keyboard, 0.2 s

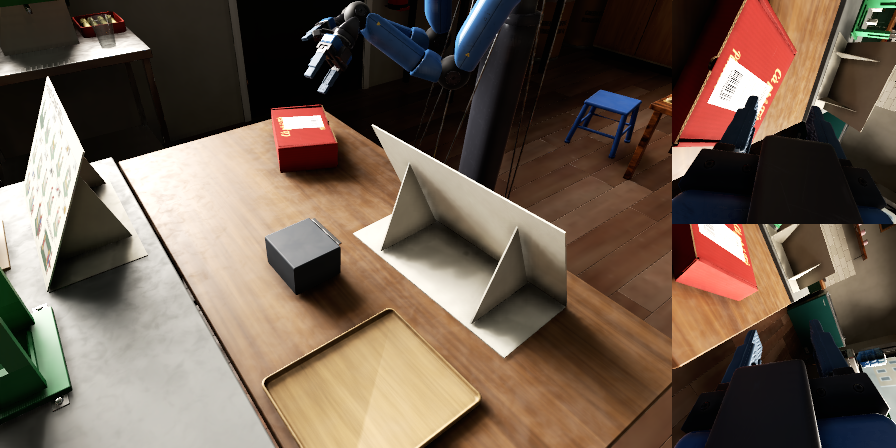R -81 480 1510, -60 22 -77, -38 -92 3, 60. L -53 483 1233, -51 61 -60, -48 -78 -39, 60. Base. Camera 676, 0 63 78, 100 0 0

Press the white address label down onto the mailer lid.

L> d7 r7 w1 l1
